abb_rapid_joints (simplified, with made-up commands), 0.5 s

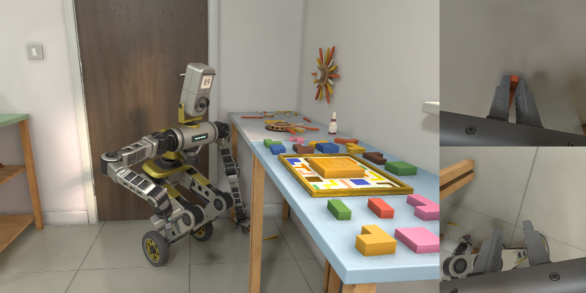R joints 70 80 -83 88 -69 79 20, 382 -410 494, -8 39 -92, -30 -89 -35, 28. L joints -4 26 -52 29 3 -22 -39, 95 437 21, -1 34 -94, -100 0 1, 9. Torso joints 20. Base. Camera 1255 -1100 1145, -65 71 -26, 74 67 0
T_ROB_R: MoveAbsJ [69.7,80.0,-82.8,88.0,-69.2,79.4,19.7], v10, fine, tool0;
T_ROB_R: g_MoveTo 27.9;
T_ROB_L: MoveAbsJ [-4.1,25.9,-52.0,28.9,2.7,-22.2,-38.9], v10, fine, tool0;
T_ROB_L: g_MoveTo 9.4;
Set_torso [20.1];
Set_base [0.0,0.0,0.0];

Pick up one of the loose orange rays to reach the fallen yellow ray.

T_ROB_L: MoveAbsJ [-4.7,41.0,-63.2,48.2,26.9,-22.6,-63.4], v200, fine, tool0;
T_ROB_L: g_MoveTo 6.6;
Set_base [0.1,0.0,0.0];
